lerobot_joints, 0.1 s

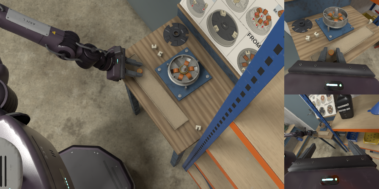R joints 83 127 -69 121 -50 56 -88, 348 -390 316, 52 69 -51, 54 -72 -43, 110. L joints 87 84 -126 123 -2 -17 -103, 480 242 36, 68 -36 -64, -46 -89 0, 29. Torso joints 726. Base. Camera 332 -192 1291, 9 26 -96, 89 -46 -4
{"right_j1.pos": 82.6, "right_j2.pos": 127.4, "right_j3.pos": -69.3, "right_j4.pos": 120.9, "right_j5.pos": -49.7, "right_j6.pos": 56.1, "right_j7.pos": -88.1, "right_grip.pos": 100, "left_j1.pos": 86.6, "left_j2.pos": 83.5, "left_j3.pos": -126.2, "left_j4.pos": 122.8, "left_j5.pos": -2.4, "left_j6.pos": -16.9, "left_j7.pos": -102.8, "left_grip.pos": 26, "t1.pos": 726.2, "forward.pos": 0.0, "left.pos": 0.0, "turn_left.pos": 0.0}

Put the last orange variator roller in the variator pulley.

{"right_j1.pos": 82.6, "right_j2.pos": 127.5, "right_j3.pos": -69.3, "right_j4.pos": 120.9, "right_j5.pos": -49.7, "right_j6.pos": 56.1, "right_j7.pos": -88.1, "right_grip.pos": 100, "left_j1.pos": 85.4, "left_j2.pos": 82.5, "left_j3.pos": -126.7, "left_j4.pos": 121.8, "left_j5.pos": -0.6, "left_j6.pos": -16.8, "left_j7.pos": -103.2, "left_grip.pos": 26, "t1.pos": 726.2, "forward.pos": 0.0, "left.pos": 0.0, "turn_left.pos": 0.0}
